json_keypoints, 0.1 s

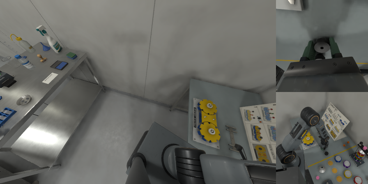R 234 -324 871, 0 0 -100, 50 -87 0, 43. Base. Camera -3 204 1600, 43 28 -86, 55 -84 0
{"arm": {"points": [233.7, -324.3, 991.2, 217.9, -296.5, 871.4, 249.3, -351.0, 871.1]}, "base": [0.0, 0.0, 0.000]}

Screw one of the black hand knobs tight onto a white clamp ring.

{"arm": {"points": [233.9, -324.4, 994.7, 221.1, -302.2, 874.9, 246.1, -345.4, 874.6]}}
